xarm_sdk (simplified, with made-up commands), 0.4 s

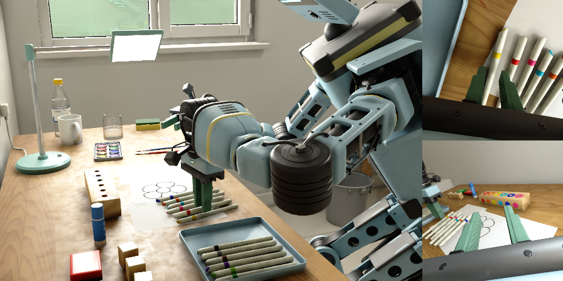R 600 -66 129, 41 91 -6, 91 -41 -1, 36. L 470 264 35, -1 -1 -100, 62 -79 0, 22. Base. Camera 363 1164 461, 9 -95 -29, -100 -9 -1
right.set_servo_cartesian([599.6, -65.9, 128.6, -167.4, -86.5, 53.1])
right.set_gripper_position(278)
left.set_servo_cartesian([470.0, 264.2, 35.4, -180.0, 0.7, 38.1])
left.set_gripper_position(170)
base.move(0.0, 0.0, 0.0)

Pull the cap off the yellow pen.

left.set_servo_cartesian([469.3, 263.0, 29.5, -179.8, 0.8, 37.6])
base.move(0.1, 0.0, 0.0)
